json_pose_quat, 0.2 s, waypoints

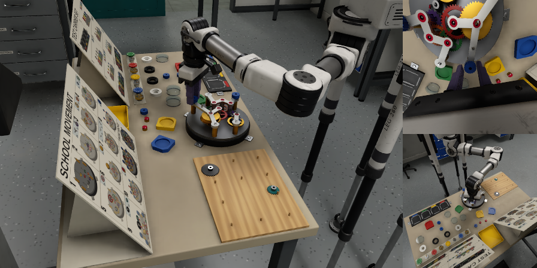R 684 -83 86, 0 -1 -100, 66 75 -1, 30. Base. Camera 920 882 702, -21 -77 -61, -97 24 4
{"arm": {"position": [0.684, -0.083, 0.086], "rotation": [0.001, -0.356, -0.935, 0.003], "gripper": 0.030}, "base": [0.000, 0.000, 0.000]}

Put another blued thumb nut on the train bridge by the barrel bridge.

{"arm": {"position": [0.685, -0.082, 0.092], "rotation": [0.001, -0.351, -0.936, 0.003], "gripper": 0.037}, "base": [0.000, 0.000, 0.001]}
